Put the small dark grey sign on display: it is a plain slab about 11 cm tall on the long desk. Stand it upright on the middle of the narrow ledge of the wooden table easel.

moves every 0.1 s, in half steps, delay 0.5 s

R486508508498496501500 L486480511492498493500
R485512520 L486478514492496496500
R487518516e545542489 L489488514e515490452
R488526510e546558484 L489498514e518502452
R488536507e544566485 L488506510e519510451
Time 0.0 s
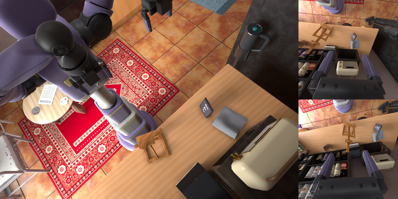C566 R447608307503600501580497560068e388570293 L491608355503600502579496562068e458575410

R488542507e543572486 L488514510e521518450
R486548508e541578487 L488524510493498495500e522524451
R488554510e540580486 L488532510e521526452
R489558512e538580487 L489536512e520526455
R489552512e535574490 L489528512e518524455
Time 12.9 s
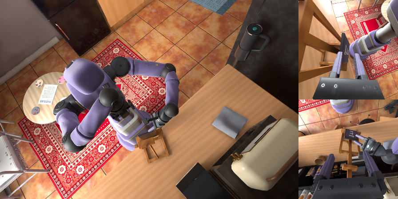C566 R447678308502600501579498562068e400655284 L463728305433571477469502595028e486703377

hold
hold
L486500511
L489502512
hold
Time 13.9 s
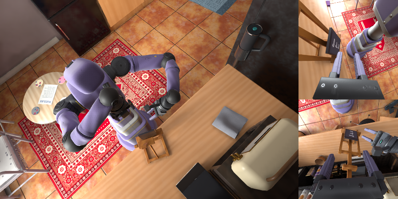C566 R446678308502600501579498562068e400655284 L465723317433571477470502595028e486699388

hold
hold
hold
hold
hold
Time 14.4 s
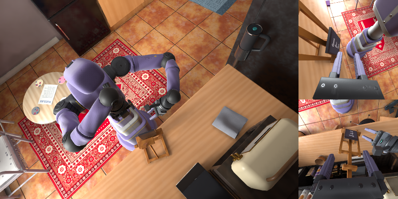C566 R446678308502600501579498562068e400655284 L465723318433571478470502595028e486699388

hold
hold
hold
hold
hold
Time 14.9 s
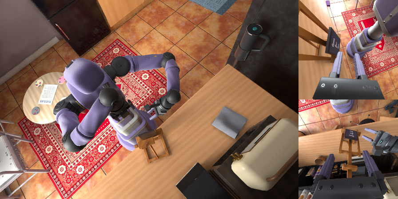C566 R447678308502600501579498562068e400655284 L465723318433571478470502595028e486699388

done
